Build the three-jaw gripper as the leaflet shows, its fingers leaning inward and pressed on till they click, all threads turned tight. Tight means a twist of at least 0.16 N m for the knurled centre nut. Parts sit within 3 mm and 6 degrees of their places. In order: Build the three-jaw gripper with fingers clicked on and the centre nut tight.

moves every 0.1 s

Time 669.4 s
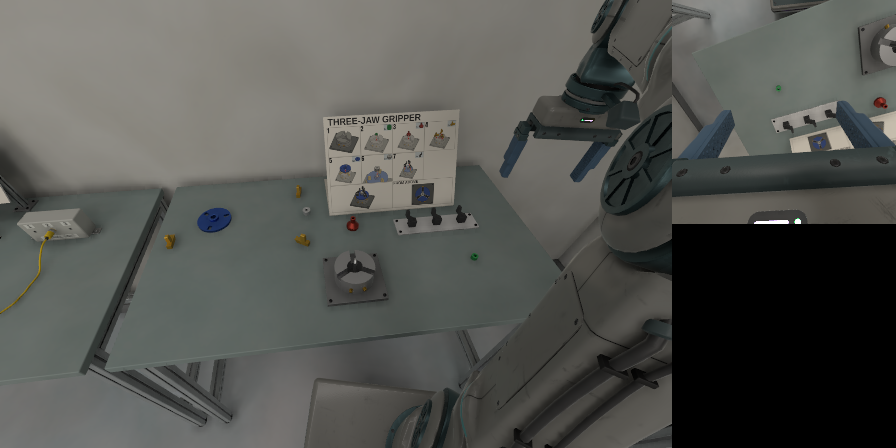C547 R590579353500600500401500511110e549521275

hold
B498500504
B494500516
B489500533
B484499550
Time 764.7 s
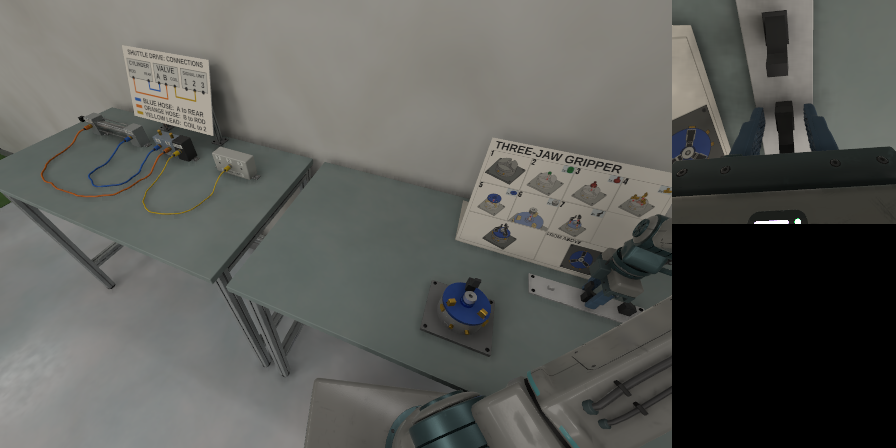C547 R659665341500600500460500408041e611555285

hold
hold
R500499500500500500460
hold
hold
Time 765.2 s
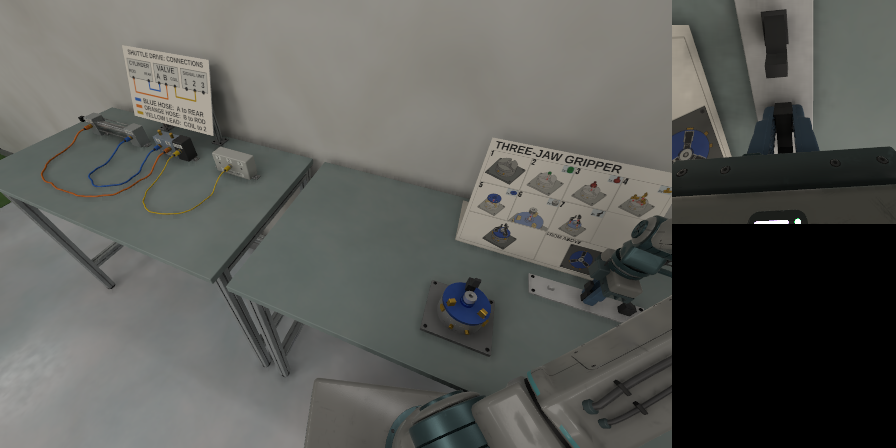C547 R659665341500600500460500408017e611556286

hold
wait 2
R499485499
R497469499500501500500
R487453497500503500500
R474448495500505500500
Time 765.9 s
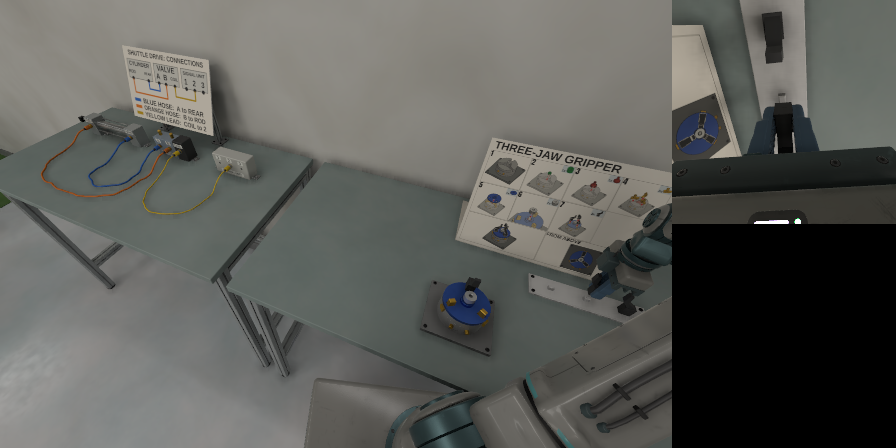C547 R656654340500600500458500409017e606550283

R458453490500508500500
R445465487500510500500
R437480485499512501500
R434490485499513501500
R432496485500513501500
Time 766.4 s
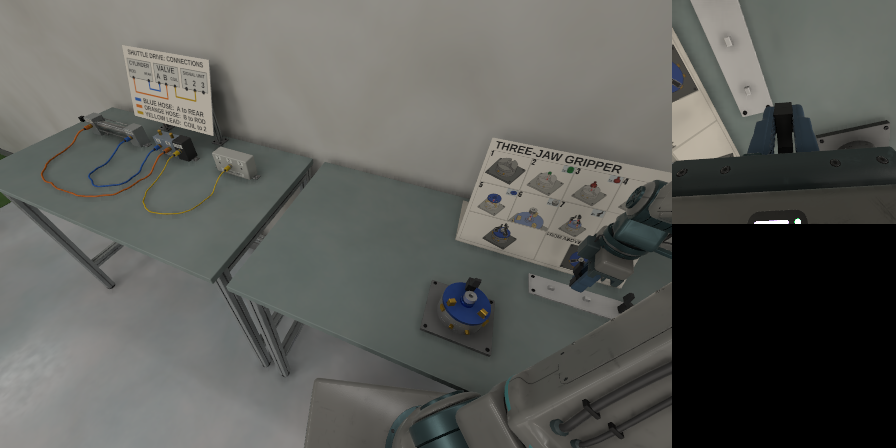C547 R629638334501600500443500418017e583531277

R432499485500513500500
R432501484500513501500
R432502484500513501500
R433503484500513501500
R438506486499513500500
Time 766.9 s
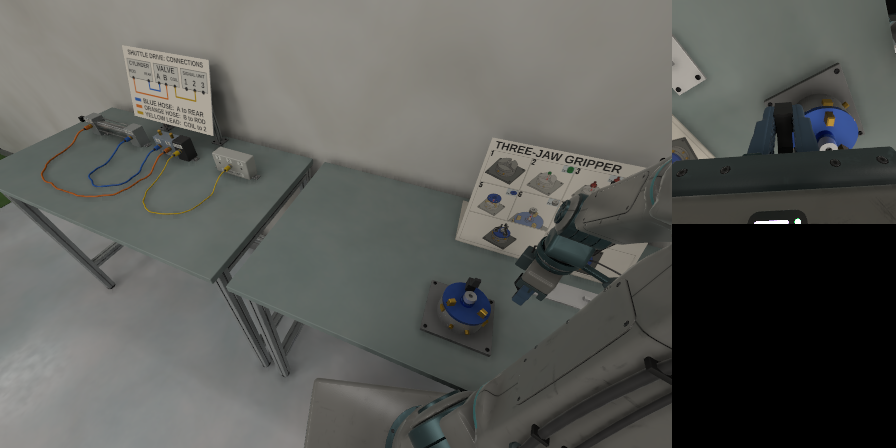C547 R594638326501600501425501434017e557521271

R454511490499509501500
R472514494500505501500
R488510497
hold
hold
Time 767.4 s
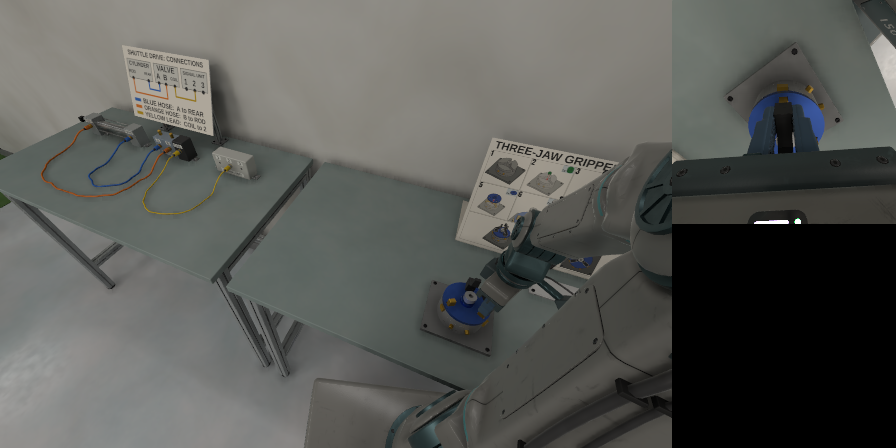C547 R581643323500600500419500441017e551520270

hold
hold
R500502500
R500504500
R501506500
R501506501
